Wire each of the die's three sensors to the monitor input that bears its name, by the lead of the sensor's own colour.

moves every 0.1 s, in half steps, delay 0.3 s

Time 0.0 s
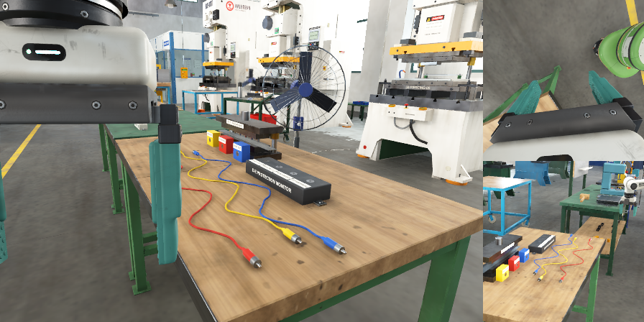C516 R474530290502599485401499483094e399460256

hold
B502501500
B508504499
B516509499
B524513498
B531516498
B536518497
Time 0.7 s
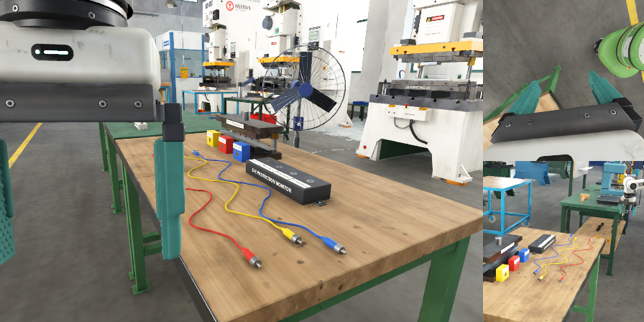C516 R475530293502599485401499483094e400460260

B539520497
B541522497
B542522497
B541522497
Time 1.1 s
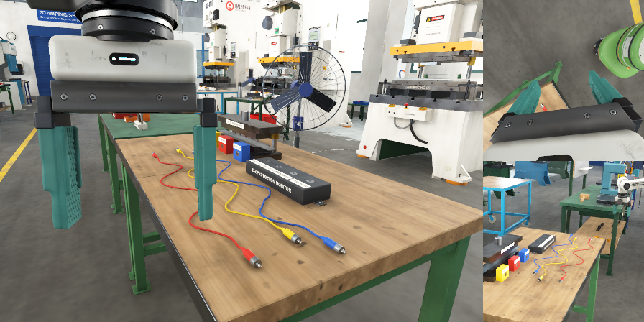C516 R480530308502599485401499484094e405460276

B538520497
B534517497
B528514498
B520511498
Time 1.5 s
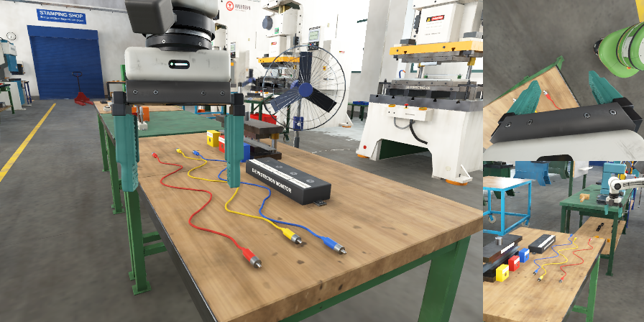C516 R485530326501599485401499485094e410460294

B512507499
hold
hold
hold
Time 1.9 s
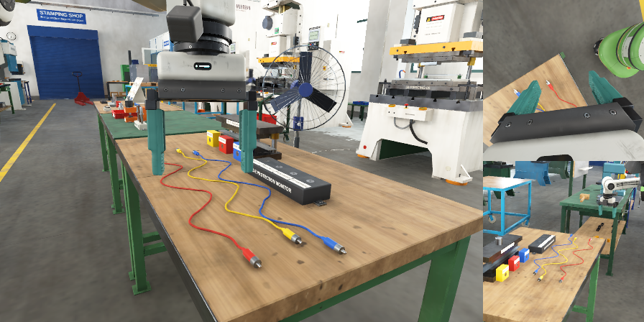C516 R488530336501599485401499485094e413460304

hold
hold
R502500500
R510502507496498498500
R521504513492496495494
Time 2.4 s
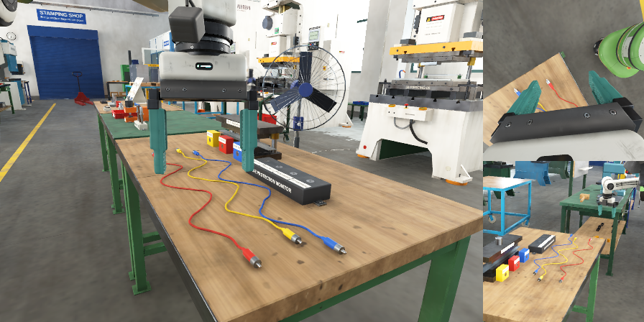C516 R488530336501599485401499485094e413460304

R540508525488492493500
R562512536484490493481
R583516550479488491500
R596516559475486488468e602506557
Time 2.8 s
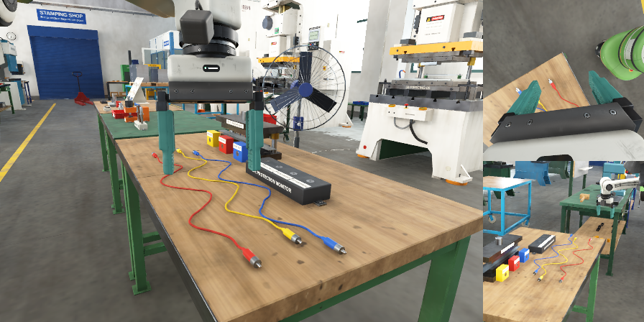C516 R493531338505598481402501482094e418460306

R600518563475484488500e606504569
R602520563475486488460
R600528561475486490460
R596538561473486490460
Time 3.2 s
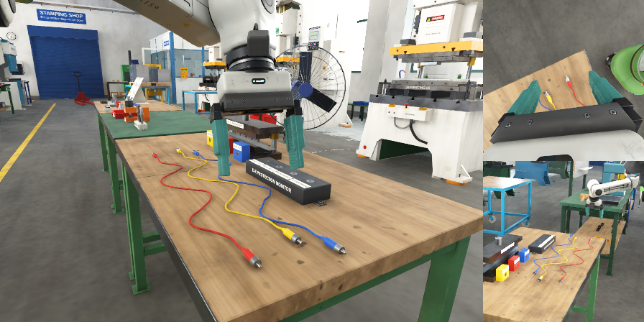C516 R512534350514593466404504472093e438462317

R589550554471486490460
R579562547471486490468
R560568534473486490500e551546582
R541568523476488492500e536546567
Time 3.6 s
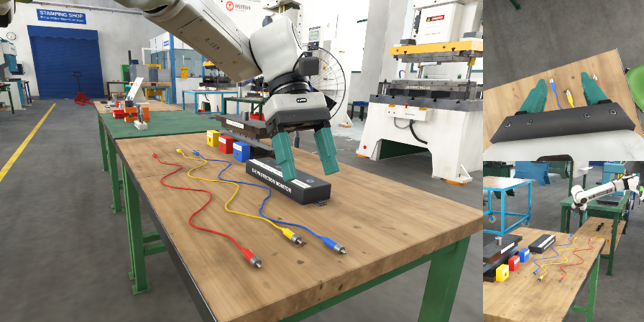C516 R532542362524583450407504462057e458469336

R523556510482492495500e517538543
R512546505488496497500e508532529
R504530500492496497500e505520516
R502522500
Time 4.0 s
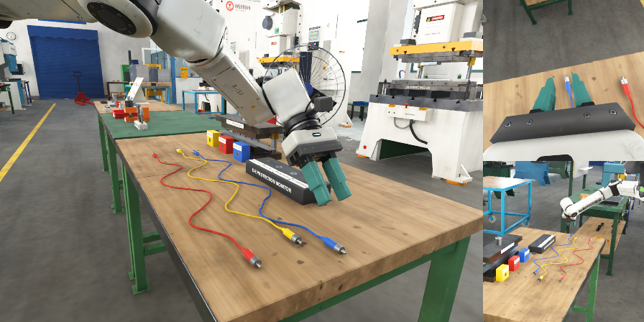C516 R542556368532573439411501455034e466478351

R500508498498500498500
R500504500
hold
hold
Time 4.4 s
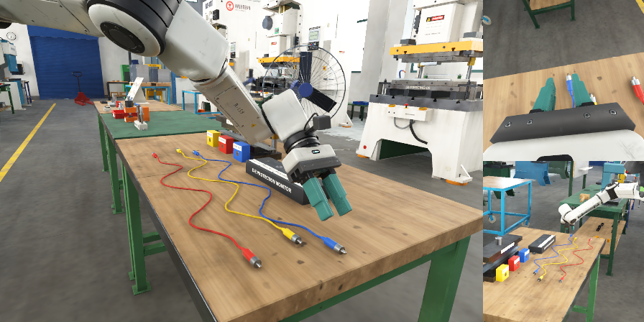C516 R543561368534570437412500453034e466482353

hold
R497500488
R493506480500500500495
R495526482
R497548492500500500493
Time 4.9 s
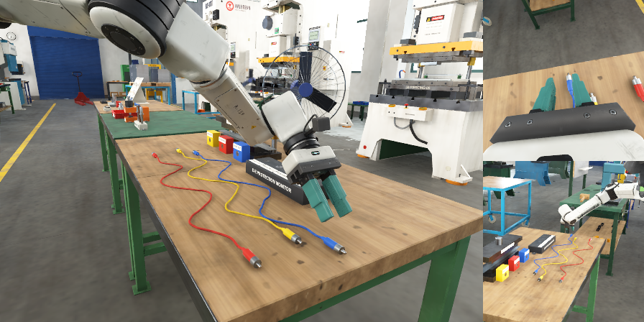C516 R542561367534569436412500453034e466482353

R498550496
R498540500
R500524502
R500512500
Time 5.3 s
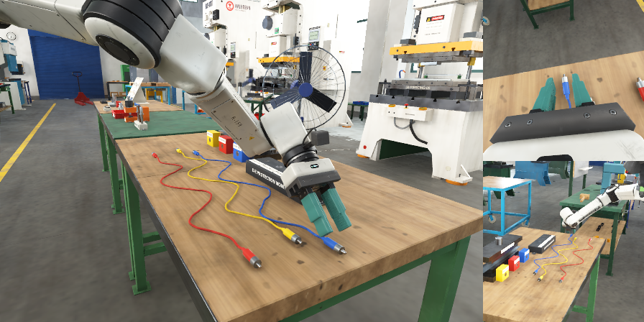C516 R542569365533569436411500454027e465487353

R500502498
hold
R500500500500500500473
hold
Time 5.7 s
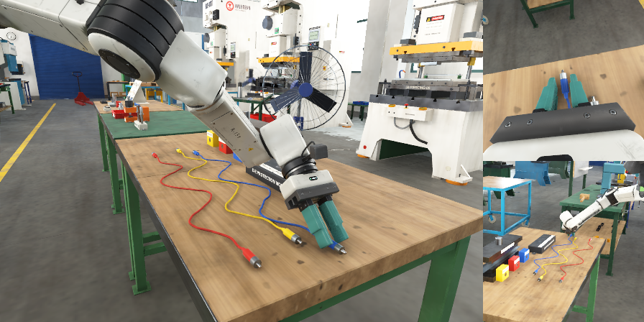C516 R542573365534569436411500454027e465489354

hold
hold
hold
hold
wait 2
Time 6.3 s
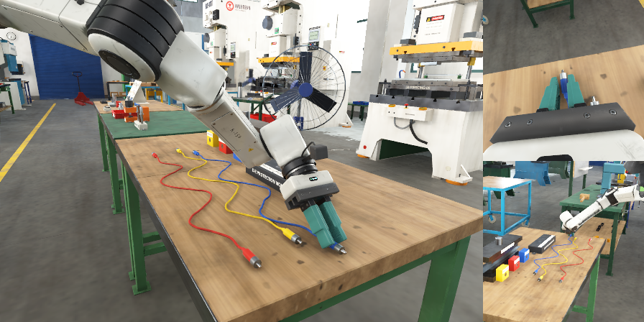C516 R542573365534569436411500454014e465489354

R498484502
R497468508502500496500
R494450528511506483500e497470480
R490440555520510469500
R484446587531514458500
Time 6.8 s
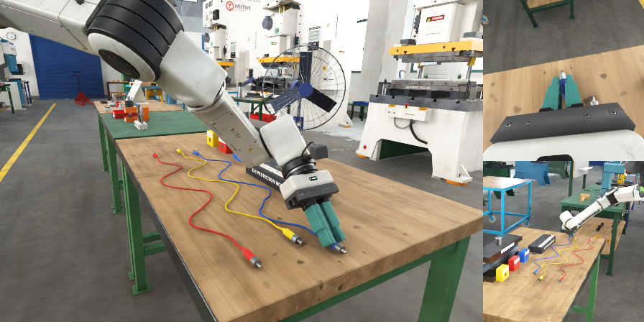C516 R542571365534569436411501453013e465488353

R479462609541518451500
R476474617549520451500
R478478615553520455500
R479478611557520460500e486550503
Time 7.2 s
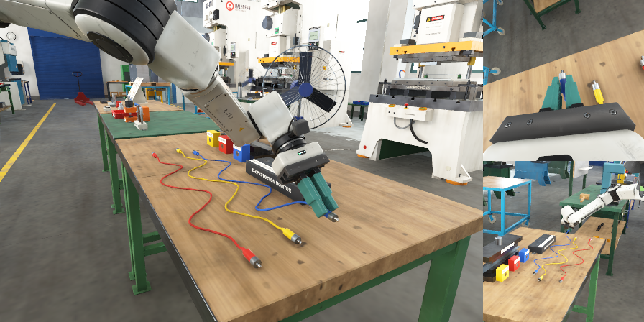C516 R539560379546570446412530463013e463486349

R479478609560520466500e484554505
R479476605564520472500e483556509
R479476603566520476500e481562515
R477474605567520482500e481564521
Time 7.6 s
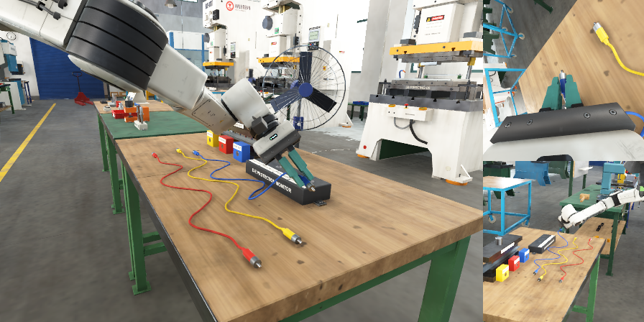C516 R534555403562571466424565496013e460497349

R475474607569520489500e480564529
R475476609568520497500e481562537
R473476610568520503500e483562547
R470478616568522509500e484560557
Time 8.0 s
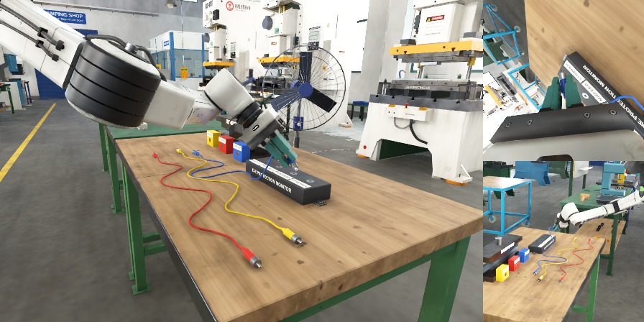C516 R529550425569571490437567539013e456510353

R468482620565522512500e486556565
R468496618559518516500e487548569
R471508608551516517500e486542565
R477522579535512514500
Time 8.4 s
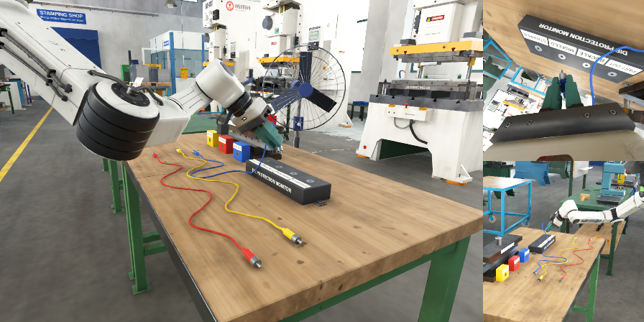C516 R524545449567572515445535576013e453523365

R485534549519506509500
R492534524510502505500
R497526510
R500514502
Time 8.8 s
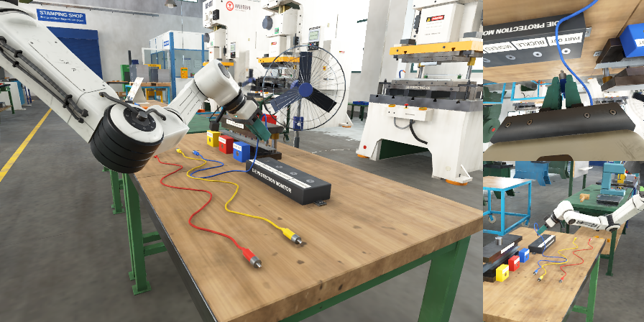C516 R518548469562572531452503587013e450530376

R500506500
hold
hold
hold
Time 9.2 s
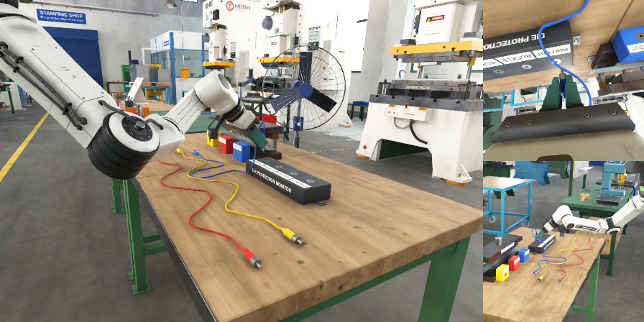C516 R518552471561572533452500588013e448532377

R504504494
R509510491502500498500
R511516491
R507516492502500496500
R504516494
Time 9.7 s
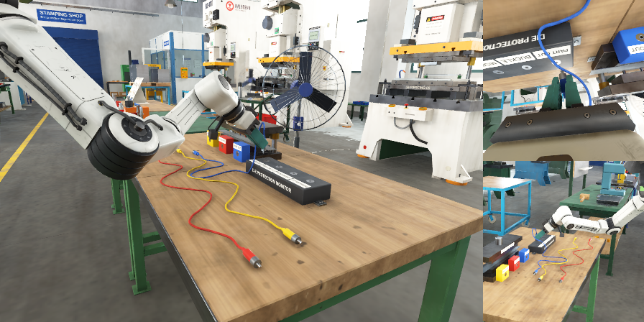C516 R518553471561572533452500588013e447533376

R502516498502500498500
R500518500e496504496
R500518500
R500516500
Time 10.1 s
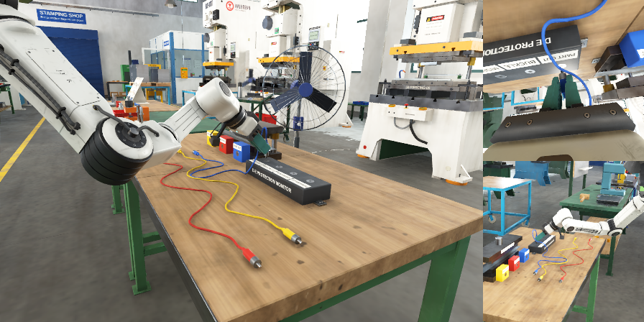C516 R520557469563570534452500588013e445535376

R500518500
R500522500
R500526500
R500524500
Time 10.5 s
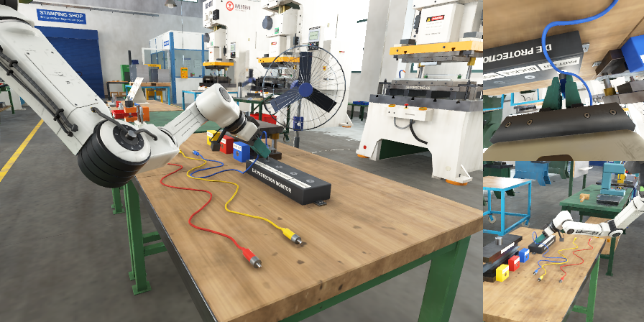C516 R520560469563569535452500588013e444536375

R500526500
R500528500
hold
hold
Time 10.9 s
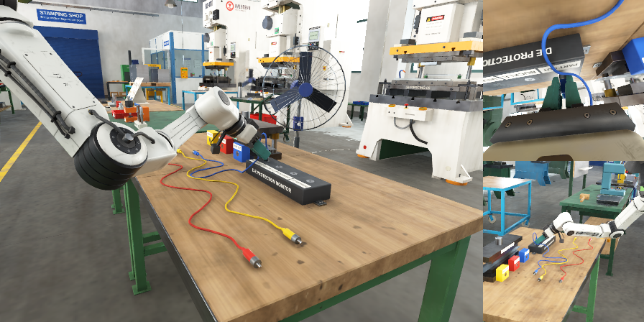C516 R520561469564568536452500588013e443537375

R500520500
R500514500
R500506500
R500500500
R498498500
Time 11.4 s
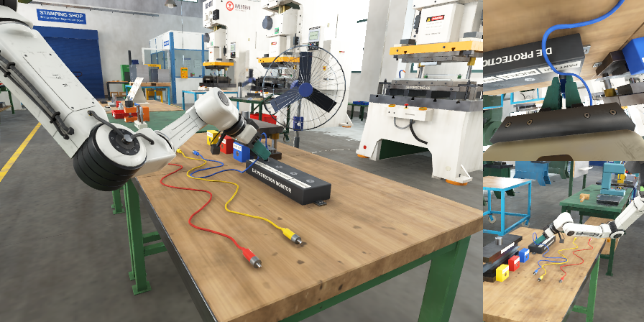C516 R520561469564568536452499588013e443537375

hold
hold
R498498498500500502513
hold
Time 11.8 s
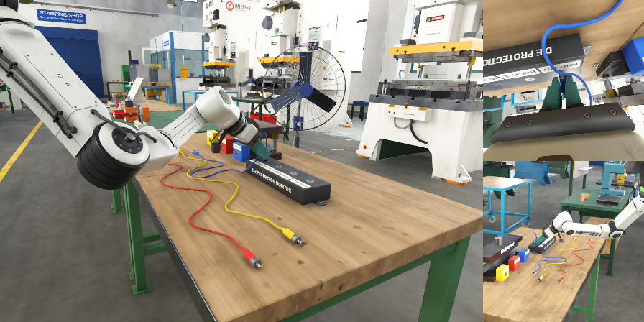C516 R520561469563570535452500588013e444536376

hold
hold
R500498500
hold
R494496498
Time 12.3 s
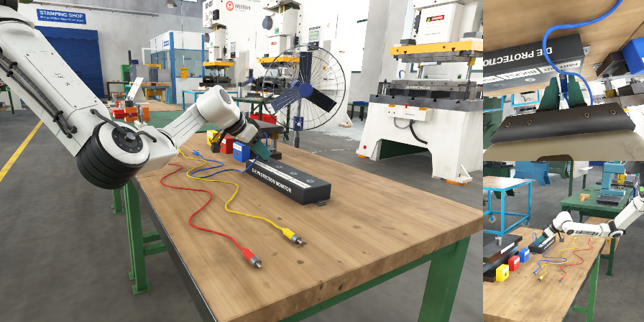C516 R519560469562570535452499588026e444536376

R484494493
R467490488496492496500e488504475
R449486485491478491500
R441484486481462487500
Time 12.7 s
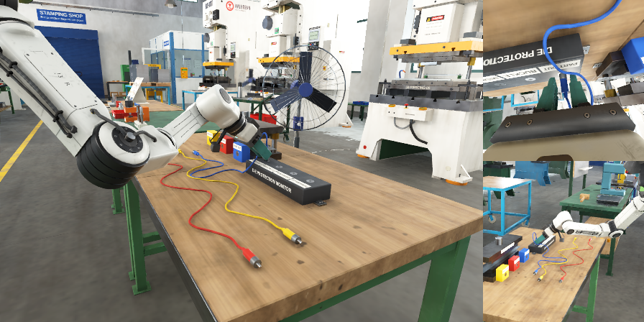C516 R519560469562570535452499588026e443536375

R440488494473446482500e506472440
R442490500469438478500e520454437
R444494504470434474500e528444440
R445496510472434472500e532440448
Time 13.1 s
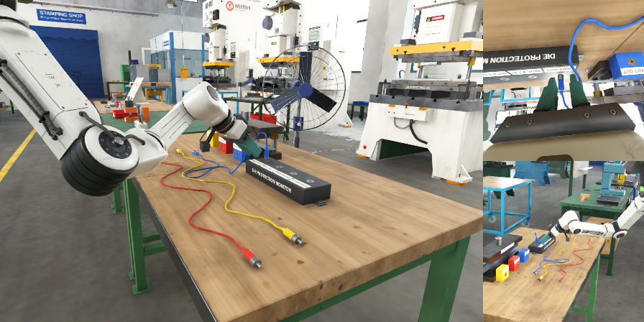C516 R508557466560569540436512576026e442534365

R449496515474434472500
R451496517474434470503
R453498517476434468500
R452498521478434468500
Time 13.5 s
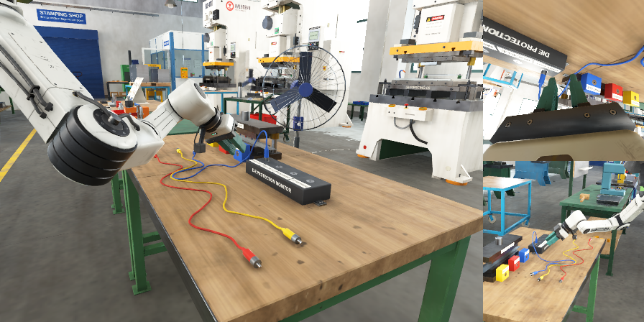C516 R496556468552568552414539534026e448522354

R456498523480434467500
R458498525482434465500
R458498525482436463500
R460496527485436461500
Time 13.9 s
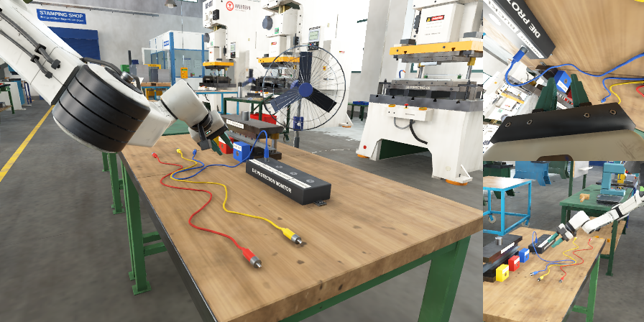C516 R486555472540567562422561484029e456507351

R462496530487436461500
R464496532489436461503
R466496532491434461500
R468498532493434459500
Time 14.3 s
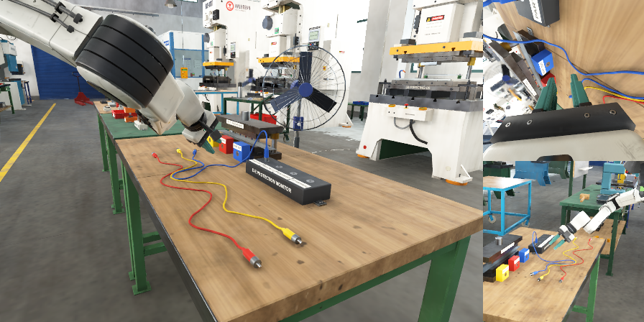C516 R478555477527566570459574446029e464493355

R468498534497436460500
R470496536499436460504
R472496536499436460500
R473496538501438458500
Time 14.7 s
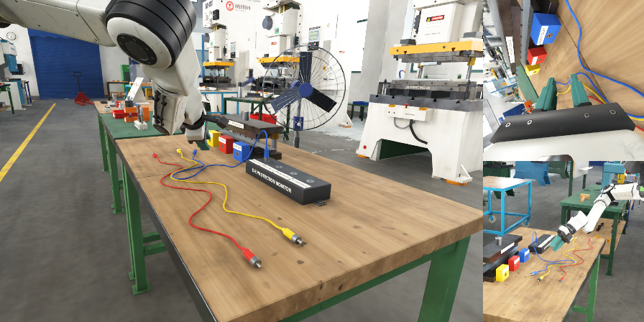C516 R471554484511565575511574434030e470482364

R475498540505438458500
R479496541507436458500
R483496543509436458500
R485496545511438459500
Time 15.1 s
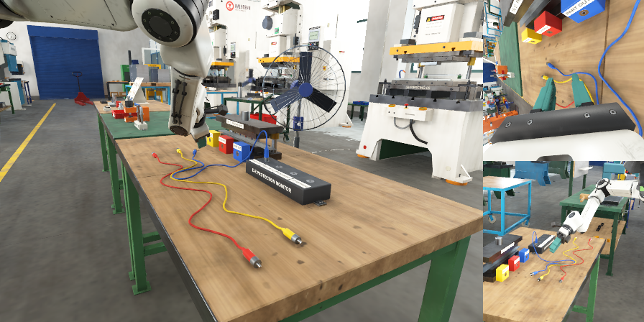C516 R465554492496564577560563451033e474475375

R487498547513438461500
R491500549515438461500
R495502550517438461500
R497504550518440463500
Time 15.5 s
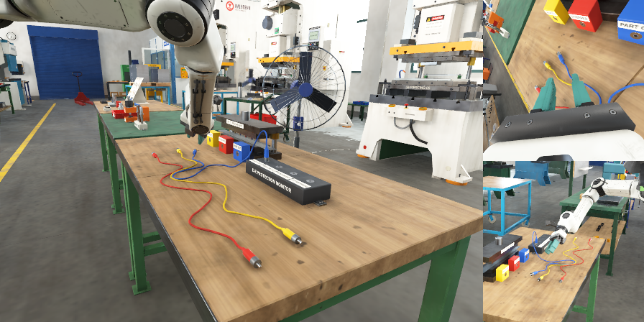C516 R461553502479563575591541491033e475476385

R499510546518446467500
R499516542516458475500
R498520536511472485500
R496522528507484490500
